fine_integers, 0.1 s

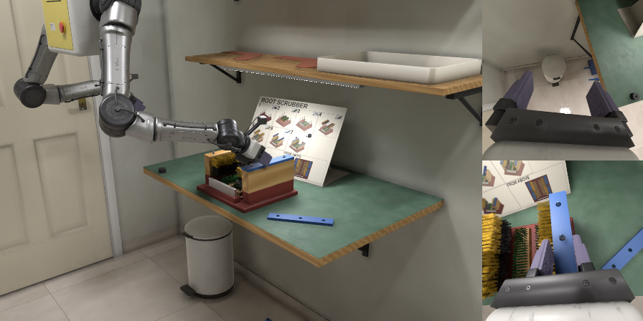R 333 -556 155, 79 0 -62, 0 -100 0, 35. L 318 287 205, 72 -26 -65, -34 -94 0, 92. Base. Camera -617 -1698 638, 57 76 -31, 79 -61 -3
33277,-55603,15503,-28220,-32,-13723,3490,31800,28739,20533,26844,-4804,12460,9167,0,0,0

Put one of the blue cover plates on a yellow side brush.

33256,-55587,15409,-28208,-24,-13699,5390,31782,28757,20542,26846,-4806,12459,9167,-3,-9,-1
